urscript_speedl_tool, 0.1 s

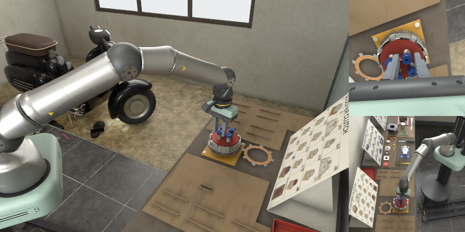R 156 621 815, 0 100 0, -73 0 68, 29. Base. Camera 1506, -2 56 83, 100 3 0

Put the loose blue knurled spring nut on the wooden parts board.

speedl(in_tool([0.000, 0.000, 0.000, 0.00, -0.01, 0.26]), a=5)
rq_move(189)
set_base([0.000, 0.000, 0.00])
